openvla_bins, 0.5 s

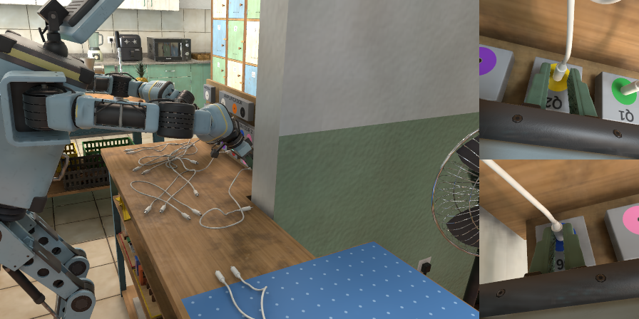R 47 24 1394, 49 69 53, -44 -33 84, 12. L -135 -106 1725, 48 69 53, -46 -32 83, 23. Base. Camera 568, 3 -94 -35

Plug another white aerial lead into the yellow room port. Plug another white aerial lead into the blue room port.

128 128 128 128 127 129 64 128 128 128 128 128 128 64 128 128 128
